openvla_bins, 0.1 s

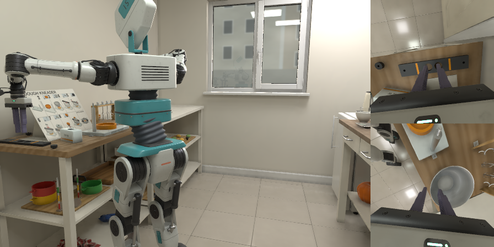R -344 -152 1977, -6 97 23, -64 -22 74, 36. L -835 35 1427, 1 99 15, -95 -4 30, 28. Base. Camera 1189, 0 -99 -16

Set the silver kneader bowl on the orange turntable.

128 128 128 128 128 128 73 128 128 128 128 128 128 56 128 128 128
